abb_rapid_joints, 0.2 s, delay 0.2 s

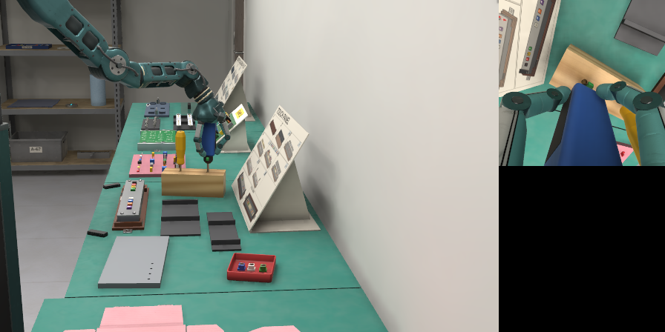R joints -61 39 48 -32 -61 -124, 390 458 139, 0 0 -100, -97 -25 0, 39, tips 0 -23 151, 25 14 152, -27 16 152. Torso joints 827. Base. Camera 1130 -1435 638, -30 92 -26, 95 31 1
MoveAbsJ [-61.1,39.1,47.9,-32.1,-61.3,-123.9], vmax, fine, tool0;
g_MoveTo 38.8;
Set_thumb [0.0,-23.5,151.0];
Set_index [24.7,14.3,151.9];
Set_middle [-26.9,15.5,151.8];
Set_torso [827.0];
Set_base [0.0,0.0,0.0];

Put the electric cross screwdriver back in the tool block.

MoveAbsJ [-61.1,39.5,46.0,-32.5,-60.1,-123.0], vmax, fine, tool0;
g_MoveTo 24.9;
Set_thumb [0.0,-15.5,148.0];
Set_index [13.7,8.3,147.9];
Set_middle [-15.9,8.5,147.8];
Set_base [0.1,0.0,0.0];
